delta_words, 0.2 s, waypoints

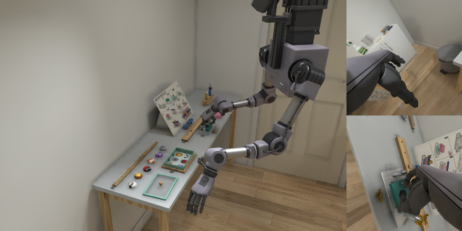R 239 998 1922, 14 93 34, -98 18 -10, 10, tips 16 28 108, 22 63 108, 5 44 74, -11 40 66, -27 38 59. L 95 931 1042, -2 100 0, 66 1 75, 96, tips 15 12 123, 26 -105 124, 5 -106 125, -16 -106 122, -40 -102 103. Base. Camera 1048, -1 43 90, 100 2 0

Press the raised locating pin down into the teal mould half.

R right 4 down 9 tipright 1 open 4t500500500i501508505m500500500r500500500l499500499 L right 1 near 1 B500500500
